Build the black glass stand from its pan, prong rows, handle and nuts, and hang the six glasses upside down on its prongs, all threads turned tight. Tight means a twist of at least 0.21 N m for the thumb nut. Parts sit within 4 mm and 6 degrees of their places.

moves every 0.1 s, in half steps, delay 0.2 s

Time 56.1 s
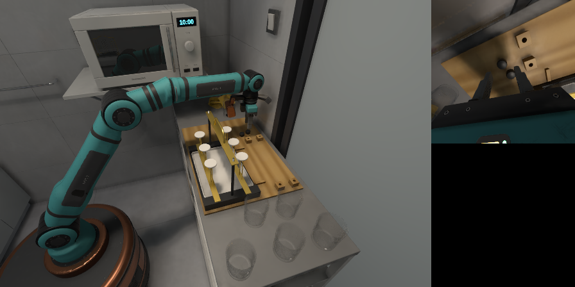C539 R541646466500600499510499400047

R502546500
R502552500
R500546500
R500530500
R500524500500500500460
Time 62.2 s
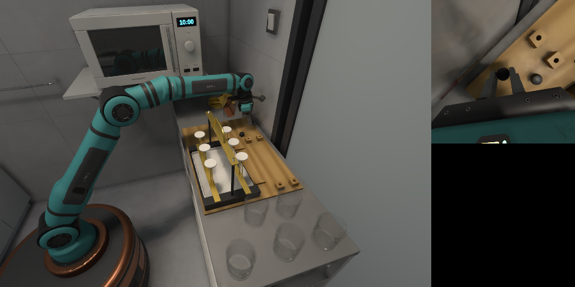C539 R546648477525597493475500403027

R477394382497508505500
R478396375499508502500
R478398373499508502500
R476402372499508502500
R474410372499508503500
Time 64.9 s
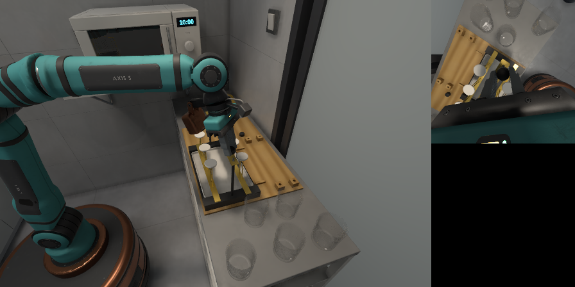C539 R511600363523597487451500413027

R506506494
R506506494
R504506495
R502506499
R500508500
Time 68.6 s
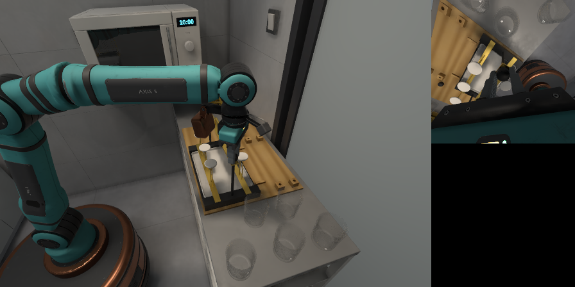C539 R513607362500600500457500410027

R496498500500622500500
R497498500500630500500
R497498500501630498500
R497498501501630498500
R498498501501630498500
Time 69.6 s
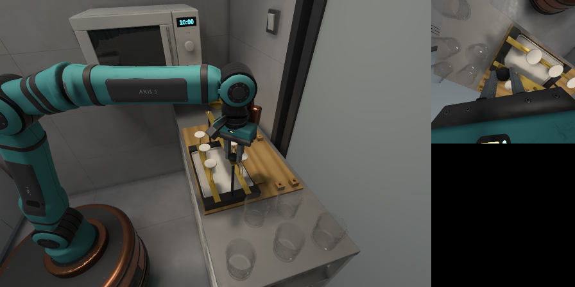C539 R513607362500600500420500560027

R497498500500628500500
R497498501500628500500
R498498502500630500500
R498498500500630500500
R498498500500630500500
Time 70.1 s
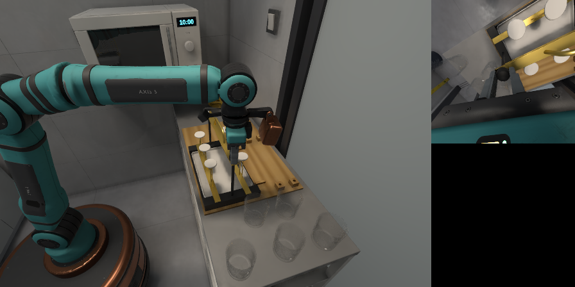C539 R513607362500600500508500600027

R497498499500628500500
R497498499500630500500
R497498500500630500500
R497498501500630500500
R497498501500628500500
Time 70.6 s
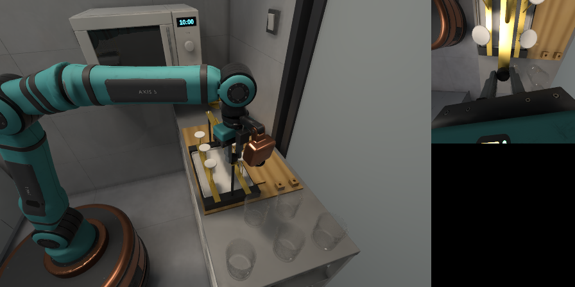C539 R513607362500600501589500545027

R496498499500628500500
R496498500500630500500
R496498499500630500500
R497498499500630500500
R497498500500600500500
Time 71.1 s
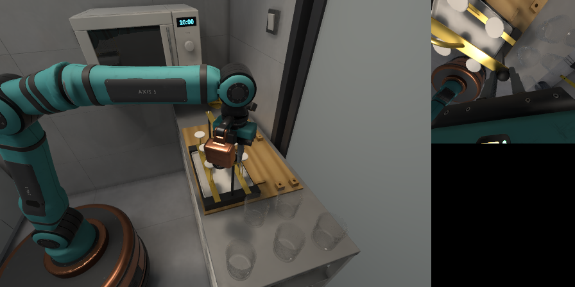C539 R513607362501600500585500448027

R497498500500558500515
hold
hold
hold
R497496501500498500500
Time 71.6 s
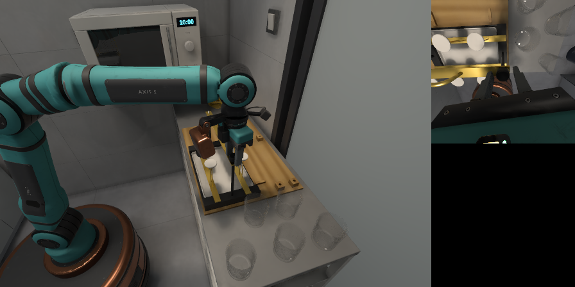C539 R513607362501600500544500410042

R497496501500470500500
R497496501500428500500
R497498501500392500500
R497498500500374500500
R497498500500370500500
R496496500499370498500
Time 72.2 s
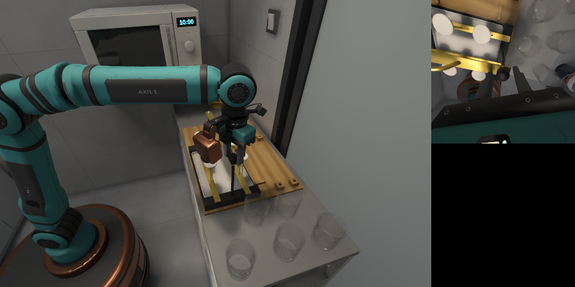C539 R513607362500600500573500432042

R496496501499370498500
R496496501500370498500
R498496502500372500500
R498498501500372500500
R497498501498372499500
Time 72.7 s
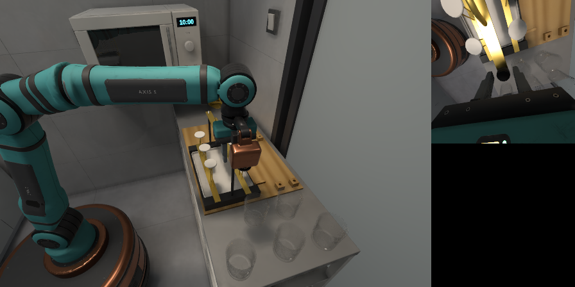C539 R513607362500600500596500527042

R497496500498370499500
R497496500500370500500
R497496499500370500500
R498498501502372499500
R496496500502372500500
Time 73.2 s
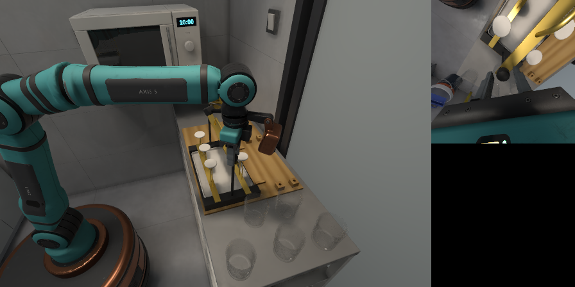C539 R513607362500600500528501596042

R496496501500370500500
R497496501500370500500
R497498501500370500500
R497498500500372500500
R497498500500372500500
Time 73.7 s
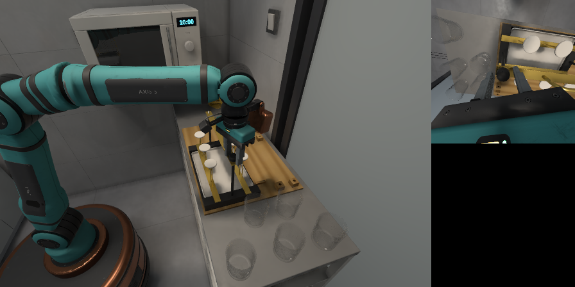C539 R513607362500600500433500574042

R498496501500370500500
R498496500500370500500
R498496500500370500500
R496496501500372500500
R497498501500372500500
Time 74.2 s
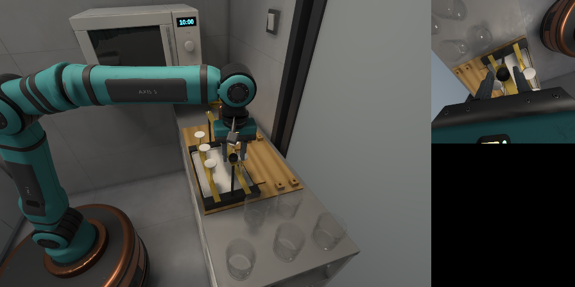C539 R513607362500600500402500482042

R497498501500384500500
R497498500500424500500
R497496499498466501460
R496496502498492501460
R498498501500500500460
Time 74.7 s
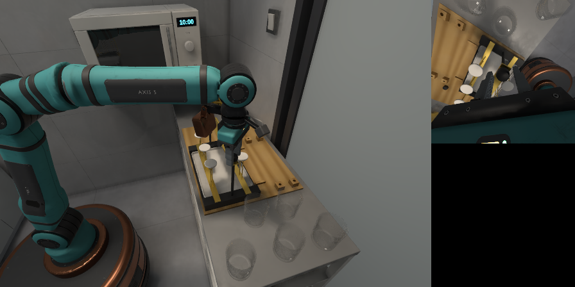C539 R513607362500600500454501411042

R496498502
hold
hold
R498498501500546500500
R498498501500590500500
R498498501500622500500
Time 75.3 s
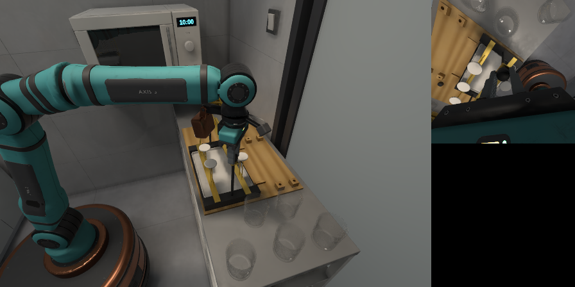C539 R513607362500600500457500410027

R498498501500628500500
R497498500500630500500
R497498501500630500500
R498498501501630498500
R498498502500630498500
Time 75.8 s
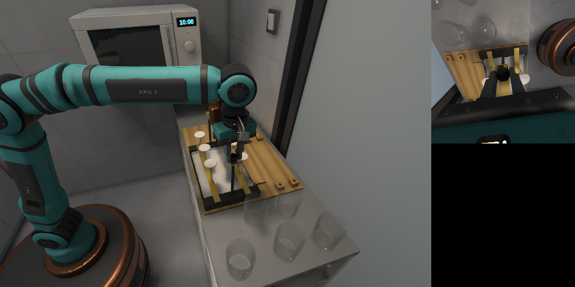C539 R513607362500600500404500473027

R498498500500628498500
R498498501499628498500
R498498501499630498500
R499498501500630500500
R497498500500630500500
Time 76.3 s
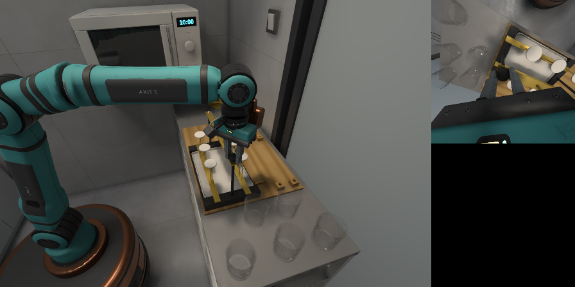C539 R513607362500600500426500567027

R497498501500628500500
R498498502500630500500
R498498502500630500500
R498498500500630500500
R498498501499628498500
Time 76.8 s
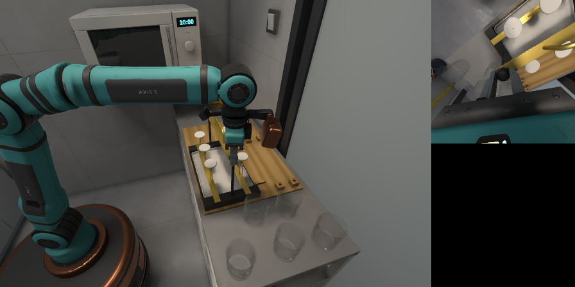C539 R513607362500600500519500598027

R498498501500628500500
R497498500500630500500
R497498501500630500500
R497498501500630500500
R498498502500628500500
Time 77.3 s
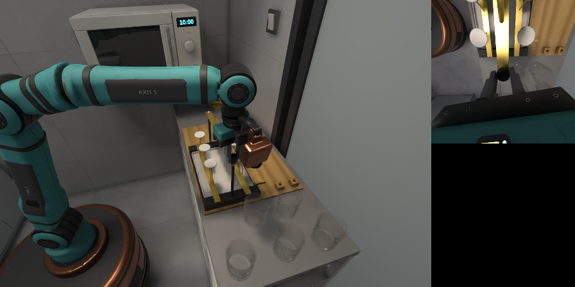C539 R513607362500600500593500536027

R498498500500630500500
R498498500500630500500
R498498501500630500500
R497498500500600500500
R497498500500556500515
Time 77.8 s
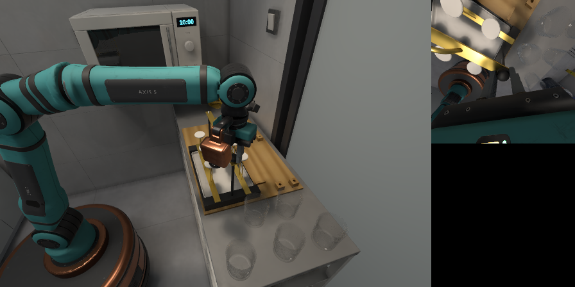C539 R513607362500600500573500431027

R497498501500520500500
hold
R497496501500472500500
R497496501500428500500
R497498501500390500500
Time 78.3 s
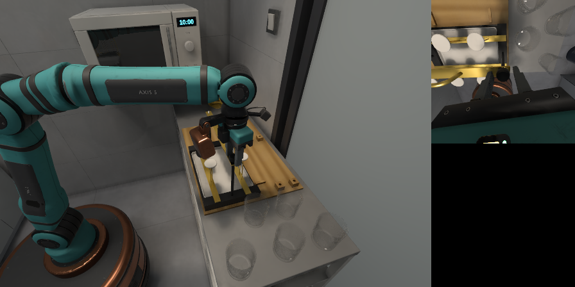C539 R513607362500600500544500410042

R497498500500374500500
R496498501500370500500
R496496500499370498500
R496496501499370498500
R498496500500370498500
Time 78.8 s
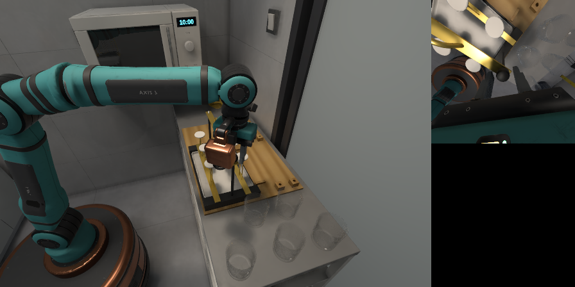C539 R513608362500600500594500466042

R498498500500372500500
R498498501500372500500
R497496501500372500500
R496496502500370500500
R497496500499370498500
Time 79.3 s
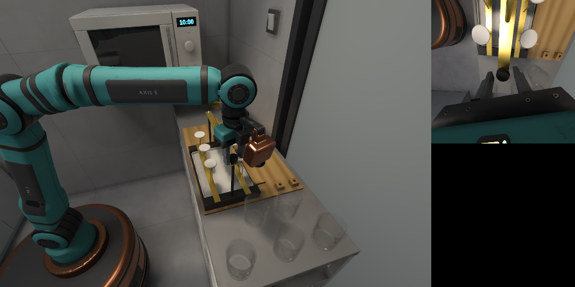C539 R513608362500600500578500562042

R497496499499370498500
R498496501500370500500
R496498500500370500500
R498498502500372500500
R496496501500372500500
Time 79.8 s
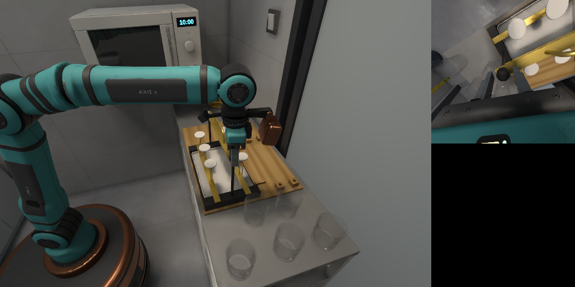C539 R513607362500600499487501599042

R497496501500372500500
R497498500501370501500
R497498500501370502500
R497498499500370500500
R498496500500372500500
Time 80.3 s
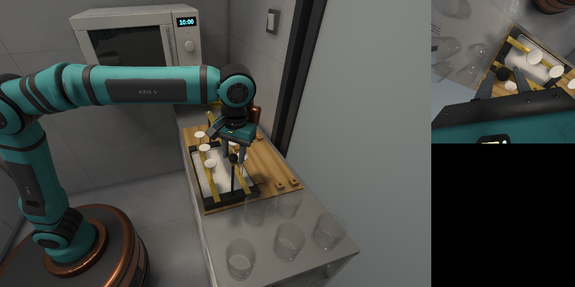C539 R513607362500600500409500542042

R498496502500372500500
R498496502500370500500
R497498501500370500500
R497496501500384500500
R497498500500426500500
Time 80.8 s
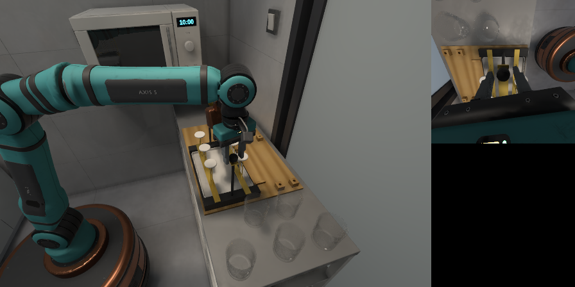C539 R513607362500600500417500445042

R498498501500466500460
R496496502498492501460
R496496502498500501466
hold
hold
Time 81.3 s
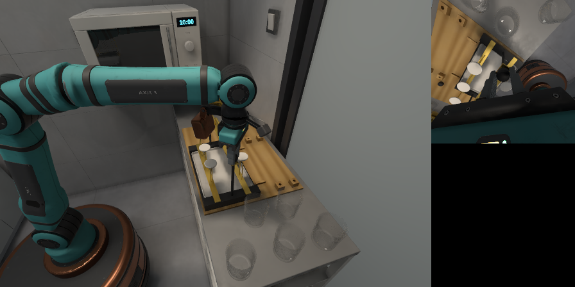C539 R513608362500600500457500410027

hold
R496496502500546500500
R496496502500590500500
R497496502500622500500
R496496501500628500500
R497496500500630500500
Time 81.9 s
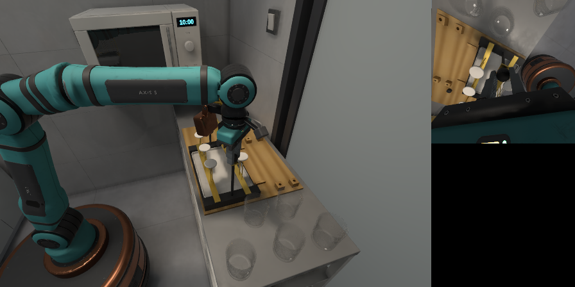C539 R513608362500600500430500429027

R497496501500632500500
R498496501500632500500
R498496502500630500500
R498496502500628500500
R498496501500628500500
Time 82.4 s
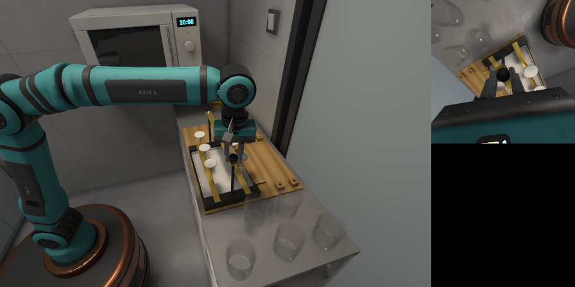C539 R513608362500600500401500513027

R498496501502630499500
R499496501501630499500
R499496502501630498500
R497496501501628498500
R498496502500630498500
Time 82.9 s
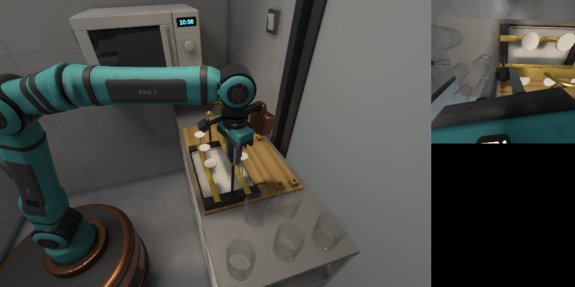C539 R513608362500600500468500595027

R498496502502630498500
R498496500502630500500
R498496501502628499500
R498496501502628499500
R497496500500630500500
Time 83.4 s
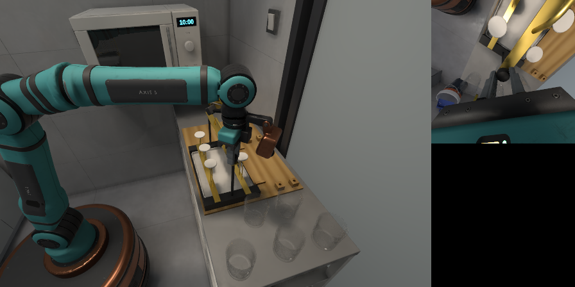C539 R513608362500600500564500577027

R497496501500630500500
R497496501500630500500
R498496500500630500500
R498496500500630500500
R498496500500630500500
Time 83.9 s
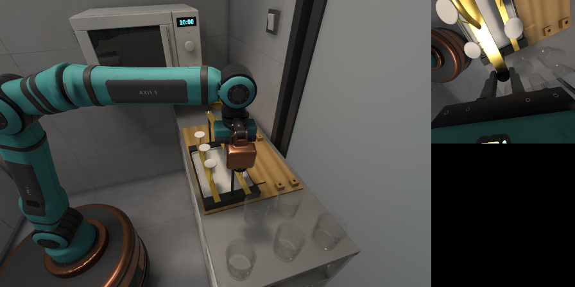C539 R513608362500600500599500486027

R497496499500628500500
R497496500500600500500
R497496500500556500515
R497496501500520500500
hold
